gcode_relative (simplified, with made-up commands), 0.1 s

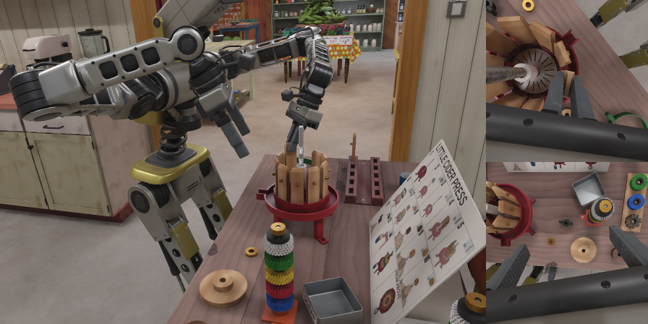R 426 -296 1126, 37 20 -91, 48 -87 0, 110. L 385 22 985, -27 -32 -91, -77 64 0, 11. Base. Camera 802 -896 1394, -49 77 -41, 86 51 -6

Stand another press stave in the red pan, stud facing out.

T2 G91 G1 X0.0 Y0.0 Z0.0 A0.0 B0.0 C0.0 S8.0
